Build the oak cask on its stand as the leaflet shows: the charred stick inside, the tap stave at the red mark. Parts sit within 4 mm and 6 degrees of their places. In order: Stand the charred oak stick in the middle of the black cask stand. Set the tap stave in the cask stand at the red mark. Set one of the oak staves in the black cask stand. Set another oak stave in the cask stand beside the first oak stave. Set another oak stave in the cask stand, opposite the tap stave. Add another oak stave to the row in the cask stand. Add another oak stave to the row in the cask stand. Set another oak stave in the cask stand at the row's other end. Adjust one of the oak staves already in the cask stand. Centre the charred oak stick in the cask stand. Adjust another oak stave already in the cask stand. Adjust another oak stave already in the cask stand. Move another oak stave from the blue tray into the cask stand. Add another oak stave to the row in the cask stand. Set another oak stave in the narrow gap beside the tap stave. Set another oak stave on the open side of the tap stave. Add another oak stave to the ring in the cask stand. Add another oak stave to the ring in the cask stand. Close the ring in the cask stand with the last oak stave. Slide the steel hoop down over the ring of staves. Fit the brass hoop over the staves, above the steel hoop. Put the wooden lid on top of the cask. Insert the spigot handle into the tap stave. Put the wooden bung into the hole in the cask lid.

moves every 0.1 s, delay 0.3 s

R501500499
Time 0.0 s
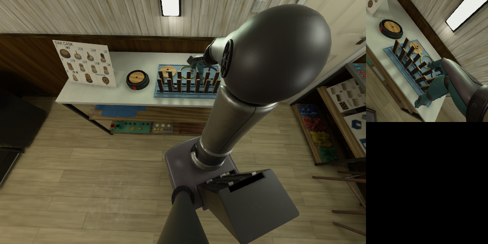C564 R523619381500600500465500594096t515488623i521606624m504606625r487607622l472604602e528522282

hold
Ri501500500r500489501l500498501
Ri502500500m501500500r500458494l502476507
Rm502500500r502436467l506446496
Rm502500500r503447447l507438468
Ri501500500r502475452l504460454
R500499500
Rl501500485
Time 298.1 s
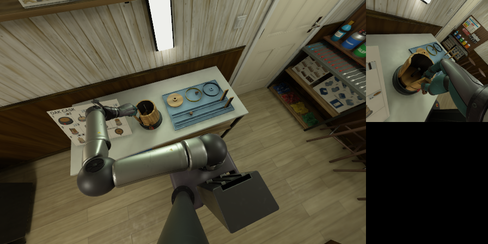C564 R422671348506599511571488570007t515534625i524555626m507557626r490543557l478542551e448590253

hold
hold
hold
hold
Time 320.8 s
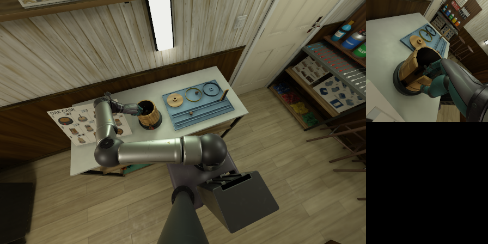C564 R422685357504600502590496543024t515527625i524566626m506566625r490542563l478540558e442604272

Rr500499501
R502494499
R502485499
R501472499
R501459500e502481496
R512457503500498500500
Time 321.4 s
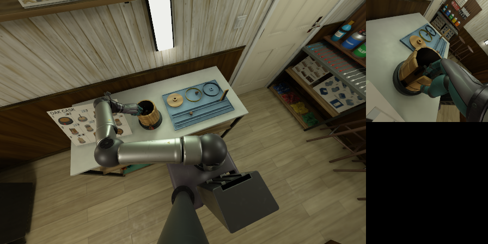C564 R422684357504600502590496543024t515527625i524566626m507566625r490540565l479540559e442604272

R529464508500493500500
R546477513500489500500
R559489517500486500500
R565497519500484501500e506480487
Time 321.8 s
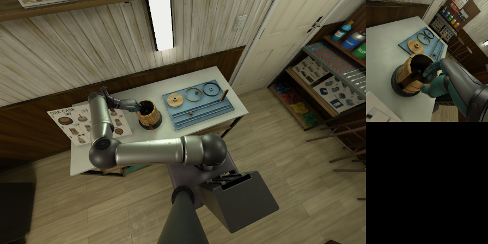C564 R424671358504600502590496544023t515527625i524566626m507566625r490540566l479540559e443598270

R567501520500483500500
R568502520500483500500
R567502520500483500500
R568503520501483500500
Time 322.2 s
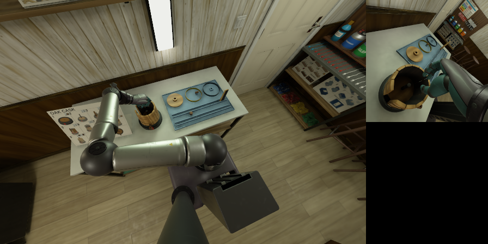C564 R442668364502600502581497558023t515527625i524566626m507566625r490540566l479540559e445589265

R568503520501483500500
R568502520501484500500
R568502521500484500500
R568502521500484500500
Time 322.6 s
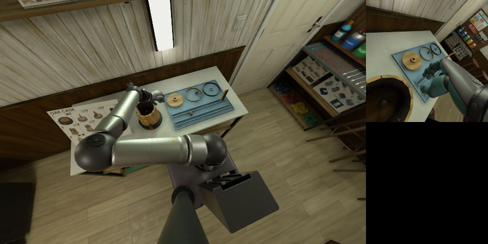C564 R464669371502600502568497573023t515527625i524566626m507566625r490540566l479540559e448580267

R568503520500483500500
R566503519500484500500
R564502519500484500500
R562501519501484501500
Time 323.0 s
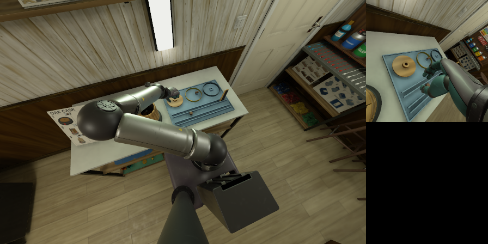C564 R487670378501600502553498585023t515527625i524566626m507566625r490540566l479540559e454565283

R562500519501484501500e586468564
R563499520501484501500e584478554
R563500520500484501500e580487545
R563501519500484501500e582492538
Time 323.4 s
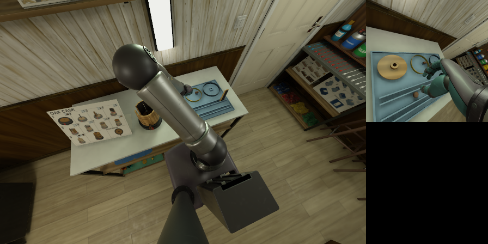C564 R508672385501600501536499593023t515527625i524566626m507566625r490540566l479540559e476549309

R564502519500484501500
R564503518500484501500
R565502519500485500500
R564502519500485500500
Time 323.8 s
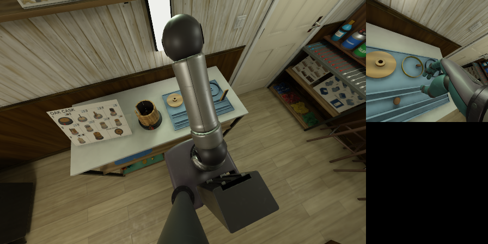C564 R528672392500600501518499598023t515527625i524566626m507566625r490540566l479540559e504543326

R561501517500485500500
R557501516500486500500e586514491
R556500516501487500500e561516495
R559501517501486500500e535520506
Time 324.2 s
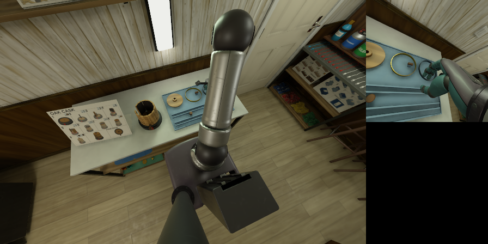C564 R549673398500600501499499600023t515527625i524566626m507566625r490540566l479540559e534543332

R561502518500485500500e520524515
R562503517499484500500e516527519
R559505515498485499500e519530518
R549510511499488499500e520531516
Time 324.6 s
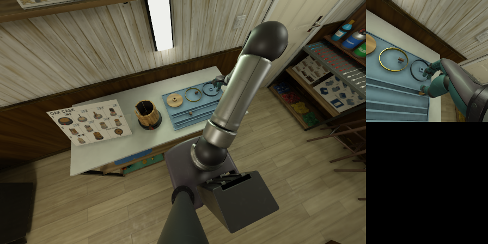C564 R568673405499600502483498599023t515527625i524566626m507566625r490540566l479540559e557548331

R535516508500491499500e519530513
R519518504500495500500e514524510
R509516501
hold
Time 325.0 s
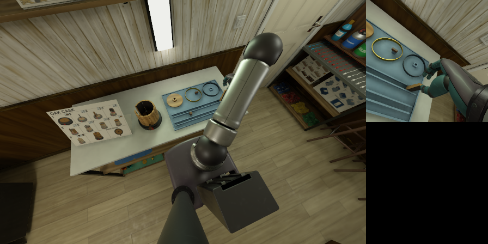C564 R586676410500600500467500595023t515527625i524566626m507566625r490540566l479540559e563558337

R500504499
hold
hold
R499499499
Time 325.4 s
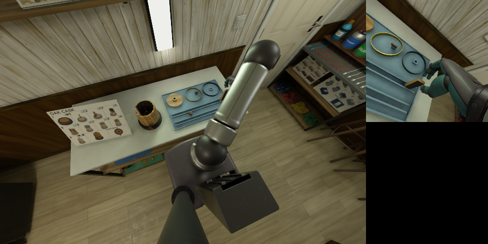C564 R590681411499600500464500593023t515527625i524566626m507566625r490540566l479540559e566564340

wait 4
R498499498
R497499498
hold
hold
hold
